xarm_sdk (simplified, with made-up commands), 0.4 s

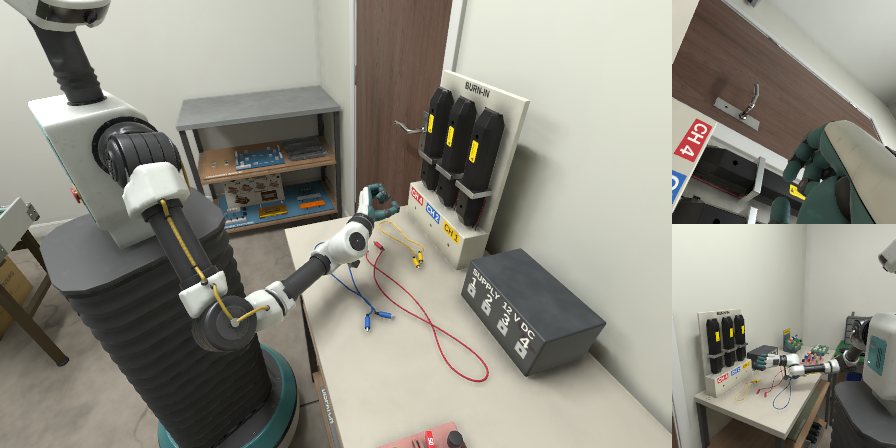R 516 -383 180, 95 -31 5, 30 94 17, 7, tips 17 31 106, 18 63 108, 6 43 75, -10 40 66, -21 39 60. Base. Camera -114 -837 660, 54 60 -59, 72 -69 -3
arm.set_servo_cartesian([516.2, -383.0, 179.6, 72.2, 80.0, 54.2])
arm.set_gripper_position(61)
arm.move_thumb(17.5, 31.2, 106.4)
arm.move_index(18.1, 62.9, 107.7)
arm.move_middle(6.1, 43.3, 74.5)
arm.move_ring(-9.8, 40.2, 66.4)
arm.move_little(-20.9, 39.2, 59.8)
base.move(0.0, 0.0, 0.0)

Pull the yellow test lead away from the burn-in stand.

arm.set_servo_cartesian([526.2, -400.2, 144.3, 119.3, 68.2, 92.2])
arm.set_gripper_position(58)
arm.move_thumb(17.6, 31.2, 105.9)
arm.move_index(18.1, 63.0, 107.7)
arm.move_middle(6.1, 43.3, 74.6)
arm.move_ring(-9.9, 39.6, 66.1)
arm.move_little(-21.5, 39.2, 60.1)
